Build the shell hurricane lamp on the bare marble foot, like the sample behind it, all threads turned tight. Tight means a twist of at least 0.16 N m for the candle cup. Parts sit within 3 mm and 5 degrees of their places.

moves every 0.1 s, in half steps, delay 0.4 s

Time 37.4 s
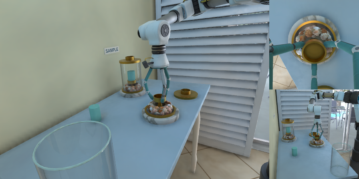C520 R520574413500600500492500600053t500467699i529516699m471517699e580470471

R502496496502642500500
R502496496502642500500
R502496496502642500500e506506503
R502496498500642502500
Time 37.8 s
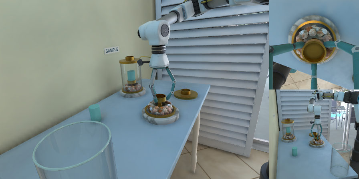C520 R520574414500600500567500574053t500467699i528516699m471517699e580471471

R502496498500642502500e510500503
R502496498500642502500
R500496498500642500500
R500496496500642500500e504506500
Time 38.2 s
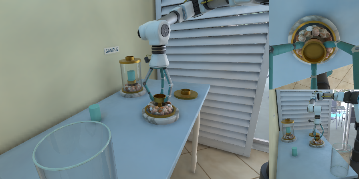C520 R520574413500600500600500501053t500467699i528516699m471516699e580472471

R500496498500644500500
R502496498500644500500e504498500
R502496498500642500500
R500496498500634500500
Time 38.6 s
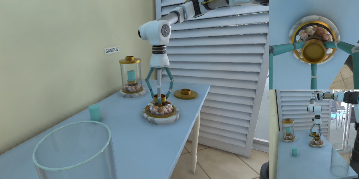C520 R520574413500600500569500428053t500467699i528516699m471516699e581472472

R500496498500596500500
R502496498500554500500
hold
hold
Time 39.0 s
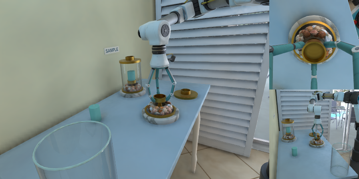C520 R520574413500600500494500400053t500467699i528517699m471517699e581472472

hold
hold
R500496498502498500500t500506499i493496498m507494498
R500496498502496500500t500501500i500500501m501500500
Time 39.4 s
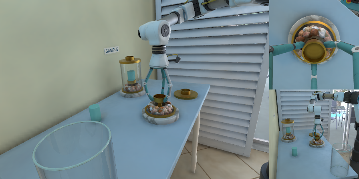C520 R520574413500600500453500412053t500467699i528517699m471517699e581473472

R500498498500490500500t500499500i501500500m499500500
R502498498500480500500t500498500i501500500m499501500
R502500498500444500500t500498500i501501500m498501500
R502498496500404500500t500497500i502501500m498501500e506496503
R502498496500374500500i503501500m497501500
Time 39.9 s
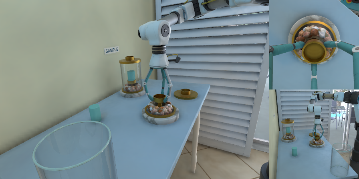C520 R520574413500600500454500411056t500466699i529518700m470518700e581473472

R500498496500360500500t500498500m498501500
R502498498502356500500t500498500i502501500e502496500
R502498498502356500500
R502498498500356500500
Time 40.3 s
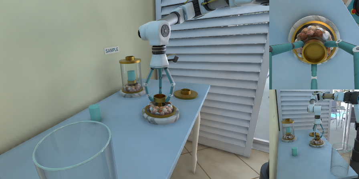C520 R520574413500600500488500401061t500463699i531519700m468518699e581473472

R502498496500356500500e502494500
R500498498500356500500
R500496498500354500500
R502498496500354500500
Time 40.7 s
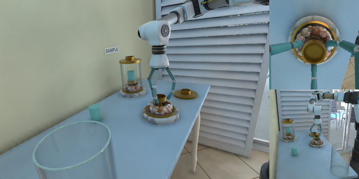C520 R520574414500600500564500423065t500461699i533519699m466519699e580472472

R502498498500356500500e506496503
R502498498500356500500
R502496498500356500500
R500496496500356500500
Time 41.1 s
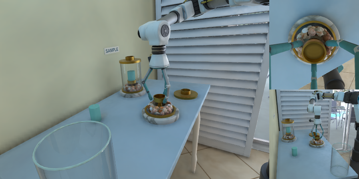C520 R520574413500600500600500497065t500461699i533520699m466519699e580471471

R500498498500356500500e504498502
R500498498500354502500
R500498498500354502500
R502498496500356500500e504496502
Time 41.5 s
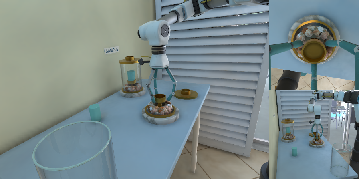C520 R520574413500600500570500572065t500461699i533520699m466519699e580471471

R502498496500356500500
R502498496500356500500
R502498498500356500500e504496502
R502498498502356500500
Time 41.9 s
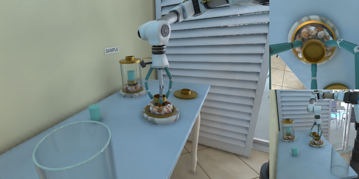C520 R520574414500600500493500600065t500461699i533520699m466519699e580470471

R500496498502354500500
R500498498500354500500
R502498498500362500500
R502498498500402500500
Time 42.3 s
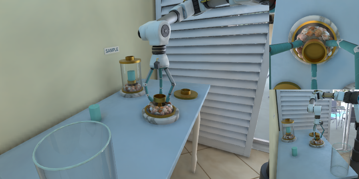C520 R520574413500600500422500562065t500461699i533520699m466519699e580470471

hold
hold
hold
hold
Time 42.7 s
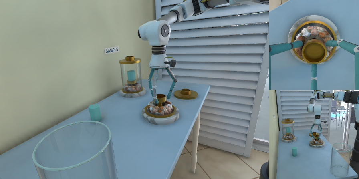C520 R520574414500600500401500485065t500461699i533520699m466519699e580469471

Rt500502501i498498500m502499500
R502498498500504500500t500504501i496497500m504498500
R502498498500508500500t500505500m504498500
R502498498500512500500t500506500i496498500m504498500
R502496496500518500500t500505500i499500500m504498500
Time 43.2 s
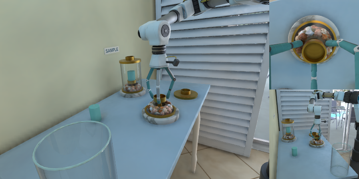C520 R520574413500600500404500472065t500461699i533520699m466519699e580469471

R502496496500532500500t500503499i495498499m504497499
R500498496500566500500t500507498i489494498m510494498
R500498496500602500500t500512497i483491496m516490496
R500498498500628500500m516490495
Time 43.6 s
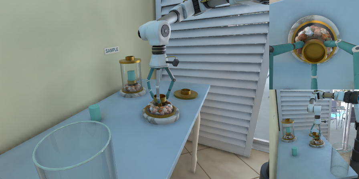C520 R520574414500600500403500476056t500466700i531517700m470518700e580470471

R500498498500638500500
R502498498500642500500i484492496m516491496
R502496498502642500500
R502496498502642500500i483493496m515491496
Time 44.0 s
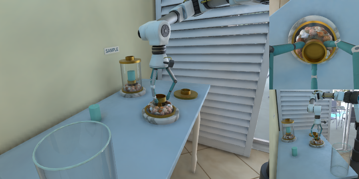C520 R520574413500600500401500516053t500468699i529516699m471517700e580470471

R500496498500642500500e496482500
R500498498500642500500
R502496498500642500500
R502496498500642500500e504498500
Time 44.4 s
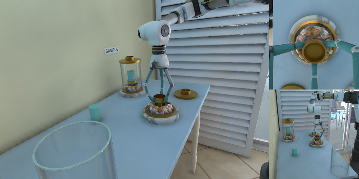C520 R520574413500600500444500583053t500468699i530516699m472517699e581472472

R502496498500642500500
R502496498500642500500
R502496498500642500500
R502496498500642500500e506506501
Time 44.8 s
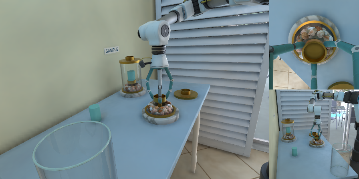C520 R520574413500600500522500598053t500468699i529516699m471517699e580470471

R502496498500642500500
R502496498500642500500
R502496498500642500500e508502503
R502496498500642500500
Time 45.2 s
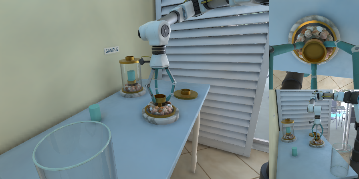C520 R520574413500600500586500550053t500467699i529516699m471516699e580471472

R502496498500642500500
R502496496500642500500e504504500
R502496496500642500500
R502496496500642500500
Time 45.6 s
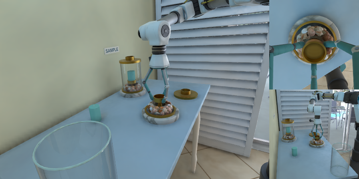C520 R520574413500600500596500471053t500467699i529516699m471516699e581472472

R502496498500642500500e508504503
R502496498500642500500
R502496496500636500500m517492496
R502496496500598500500
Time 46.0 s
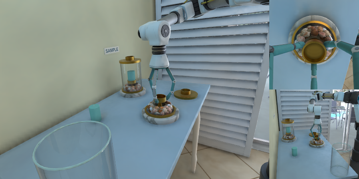C520 R520574413500600500544500410053t500468699i529516699m471516699e580472472

hold
hold
hold
hold
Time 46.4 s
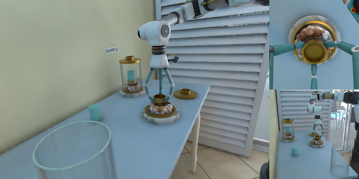C520 R520574414500600500467500406053t500468699i529516699m471517699e581473472

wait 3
R502494496
hold
hold
Rt500506499i492496498m509496498
R502494496500496500500t500501500i500500501m501500500
R502496496500492500500t500499500i501501500m499500500
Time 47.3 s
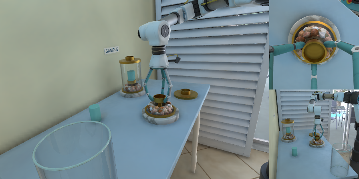C520 R520574413500600500454500411053t500468699i529516699m471517699e581473472

R500496496500482500500t500498500i501501500m499501500
R500498498500446500500t500498500i502501500m499501500e502492500
R500498498500404500500t500498500i503501500m498502500
R500498498500372500500t500496500i504502500m497502500
R502498496500360500500
R502498498500356500500e504498500
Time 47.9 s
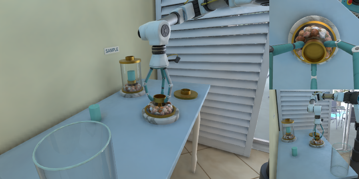C520 R521574413500600500458500409057t500466699i530517700m468518700e581473472

R502498498500356500500
R502498498500356502500
R502498498500356500500e506494503
R502498498500356500500
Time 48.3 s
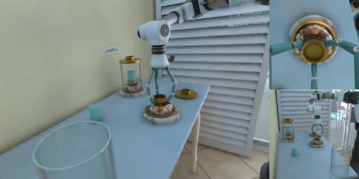C520 R520574413500600500519500402065t500461699i534519700m466520700e580472472

R500498498502356500500
R500498496500356500500
R502498496500356500500e506498503
R502498498500356500500
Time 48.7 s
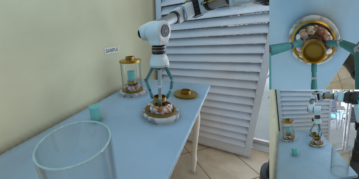C520 R521574413500600500585500448066t500461699i534519700m466520700e581472472

R502498498500356500500
R502496498500356500500e506494503
R502496498500356500500
R500496496500356500500
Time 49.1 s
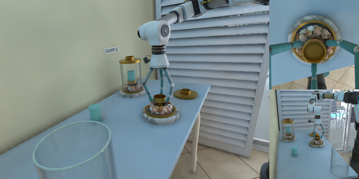C520 R520574413500600500596500528066t500461699i534519700m466520700e580471471

R500498496500356500500e504498502
R500498498500356500500
R502498498500356500500e506496503
R502498498500354500500
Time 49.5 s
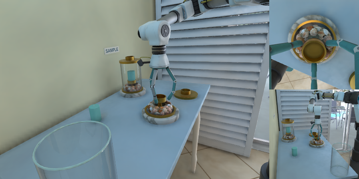C520 R520574414500600500544500590066t500461699i534519700m466520700e580470471

R502498498500354500500
R500498498500356500500
R502498498500356500500
R502498496500356500500
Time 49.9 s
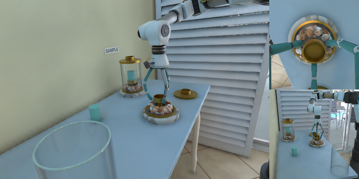C520 R520574413500600500463500593066t500461699i534519700m466520700e579470471

R502498496500364500500
R500498496500402500500
R500498498500446500500
hold
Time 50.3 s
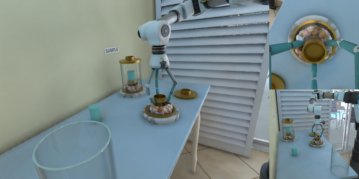C520 R520574413500600500406500535066t500461699i534519700m466520700e580470471

hold
hold
hold
hold
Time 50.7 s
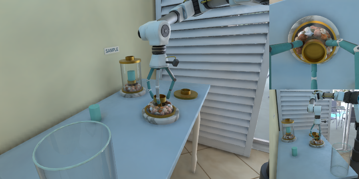C520 R520574413500600500404500473066t500461699i534519700m466520700e580470471

hold
R502498498
Re498486498
Re498486498
hold
Re500492498
Re500492500
Re500492500
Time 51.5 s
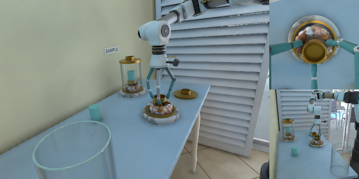C520 R520574413500600500404500471066t500461699i534519700m466520700e580470471

Re500492500
Re500492500
Rt500505500i495497500m505497500
R502498498500504500500
R502498498502506500500t500505500i495497500m505497500
R502498498502510500500t500505500i499500500m505497500
R502498498500514500500t500503500i495498499m504497499
R500498498500524500500t500507498i488494497m510494497
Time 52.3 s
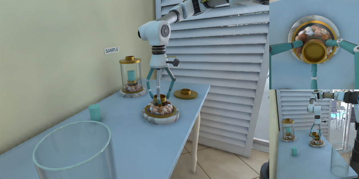C520 R520574413500600500404500471063t500462699i533519700m467519700e580469471

R500498498500548500500t500511497i482490495m516490495
R500498498500584500500t500511497i482490495
R500498498500616500500i482491496e506502503
R502496498500634500500i482492496
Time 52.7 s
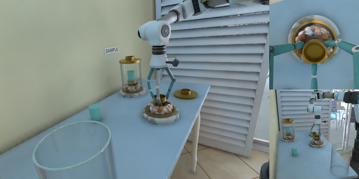C520 R520574414500600500403500476055t500467700i531517700m471517700e579469471

R502496498500640500500t500511498
R500496498500642500500
R500496498500642500500e508504503
R500496498502644500500
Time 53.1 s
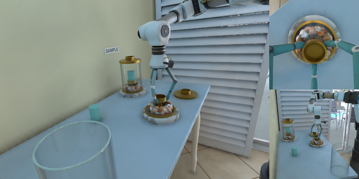C520 R520574414500600500401500516053t500468699i530516699m472516699e580470471

R502496498502642500500
R502496498502642500500
R502496498500642502500e512504503
R502496498500642502500
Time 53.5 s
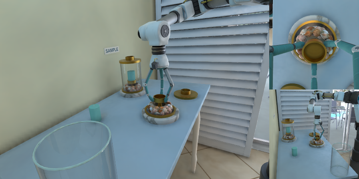C520 R520574413500600500444500583053t500467699i530516699m472516699e580471471

R502496498500642500500
R502496498500642500500e508502503
R502496498500642500500
R502496498500642500500
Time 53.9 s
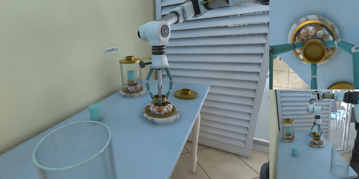C520 R520574413500600500522500597053t500467699i529515699m471516699e580472472

R502496498500642500500
R502496498500642500500t500512497i484493496m516493496e508502503
R502496498500642500500
R502496498500642500500
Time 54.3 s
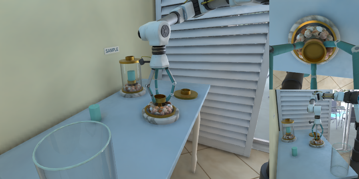C520 R520574413500600500587500550053t500467699i529516699m471516699e581472472

R502496498500644500500
R502496498500644500500e504502500
R502496498500642500500
R502496498500642500500
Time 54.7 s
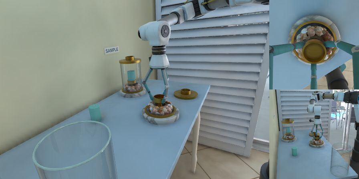C520 R520574413500600500596500471053t500468699i529516699m471516699e581473472

R502496498500642500500i484491496m517492496
R502496498500642500500e504500500
R502496496500618500500
R502496496500574500500
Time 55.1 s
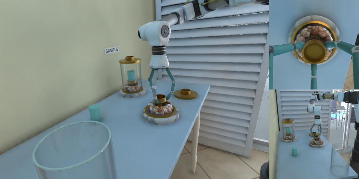C520 R520574414500600500543500410053t500468699i529517699m471516699e581473472

hold
hold
hold
hold
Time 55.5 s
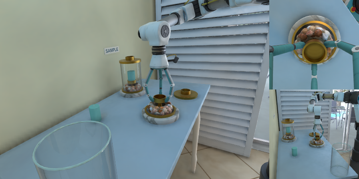C520 R520574414500600500466500406053t500468698i529517699m471517699e581474472

hold
hold
R502494496
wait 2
Rt500505499i491496498m508496498
R502494496502496500500t500501500i500500501m501500500
R502494496502492500500t500499500i501500500m499501500
R500496496500482500500t500499500i501501500m499501500
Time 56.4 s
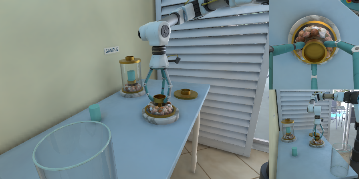C520 R520574414500600500453500412053t500468698i529516699m471517699e581474472

R500498496500448500500t500498500i502501500m499501500
R500500498500408500500t500498500i502501500m498501500
R502498498500380500500t500497500i503502500m498501500
R502498498500368500500t500497500m498501500e508496503
R502498498500364500500
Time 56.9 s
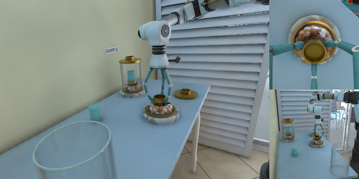C520 R520574413500600500457500410057t500466699i530517700m469518699e581474472

R502498498502362500500
R500498496502362500500t500499501
R502498496500362500500m499500500e502494500
R502498496500364500500
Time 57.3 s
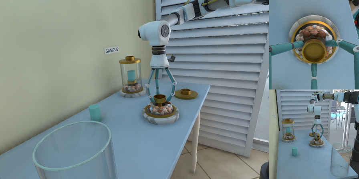C520 R520574413500600500515500401063t500463699i533519700m467519699e581474472

R500496498500364500500
R500498498500364500500
R500496498500362500500e506494503
R502498498500362500500
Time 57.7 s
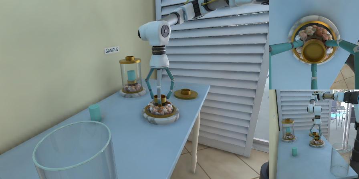C520 R521574413500600500581500441065t500461700i534519700m467519699e581473472

R502496498500362500500
R502498496500364500500
R502498498500364500500e504498500
R502498498500364500500
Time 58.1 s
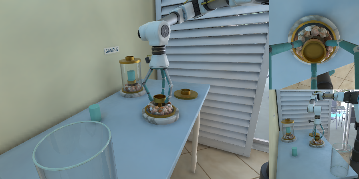C520 R520574413500600500599500516065t500461700i534519700m466519699e580473472

R502498498500362500500
R500496496500362500500e506498503
R502498496500362500500
R500498496500364500500e504494502
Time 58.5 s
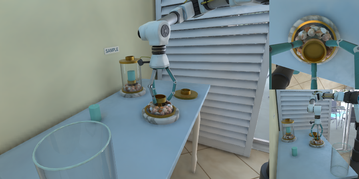C520 R520574413500600500558500582065t500461700i534519700m466519699e580472471

R502498498500364500500
R502498498500364500500
R500498498500364500500e504494502
R500498498500362500500
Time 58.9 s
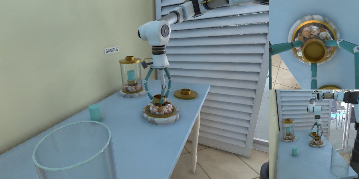C520 R520574413500600500482500598065t500461700i534519700m466519699e580471471

R500496498500370500500
R502498496500406500500
hold
hold
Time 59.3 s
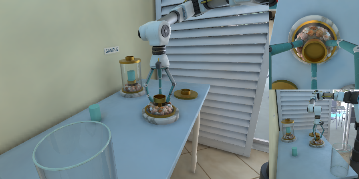C520 R521574413500600500418500557065t500461700i534519700m466519699e580471471

hold
hold
hold
hold
